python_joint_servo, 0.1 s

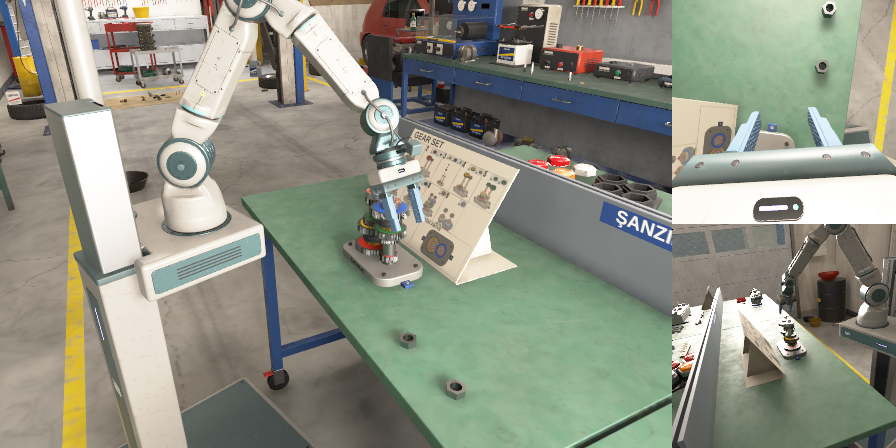R joints 37 23 -15 116 -26 25 -114, 334 -431 196, -3 -42 -91, -100 8 0, 60. Torso joints 599. Base. Camera -401 -1052 644, 59 68 -43, 75 -66 -2
arm.servo_j([0.654, 0.402, -0.268, 2.032, -0.462, 0.436, -1.986])
arm.gripper.move(0.060)
torso.move(0.599)
base.move(0.000, 0.000, 0.000)

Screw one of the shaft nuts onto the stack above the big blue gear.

arm.servo_j([0.832, 0.491, -0.198, 1.917, -0.342, 0.488, -2.096])
